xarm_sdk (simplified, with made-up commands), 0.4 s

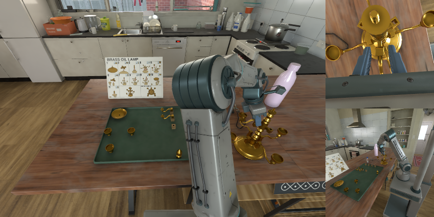R 458 -274 1089, -6 -44 -90, -99 14 0, 30. Base. Camera 8 150 1543, 76 0 -65, -1 -100 0
arm.set_servo_cartesian([457.7, -274.5, 1089.0, -179.8, -26.4, -98.2])
arm.set_gripper_position(233)
base.move(0.0, 0.0, 0.0)

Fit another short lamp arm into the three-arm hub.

arm.set_servo_cartesian([461.8, -268.4, 1116.4, -179.8, -26.3, -98.2])
